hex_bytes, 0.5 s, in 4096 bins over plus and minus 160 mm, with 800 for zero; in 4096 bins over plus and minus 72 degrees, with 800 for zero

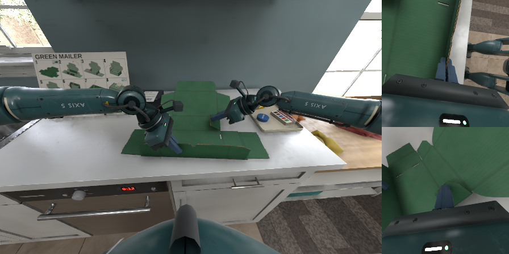R 98 315 438, -69 64 34, 43 -1 90, 0. L -43 332 285, 48 88 0, -4 2 -100, 3. Base. Head -2 40. Camera 1296, 0 64 77, 100 0 0

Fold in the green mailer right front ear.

85668746D91C823736FED800800800800800800FFF800800800800800
